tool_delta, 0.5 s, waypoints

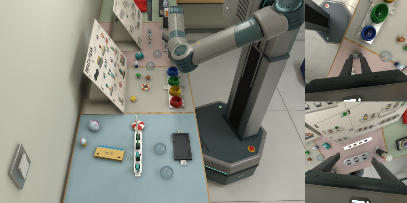R 23 875 1560, 0 100 -1, 46 1 89, 128. L 121 1012 1341, 0 100 0, -80 0 -59, 26. Base. Camera 1061, 1 72 69, 100 -1 0

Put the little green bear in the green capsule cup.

R500500500 L519543427500500576494
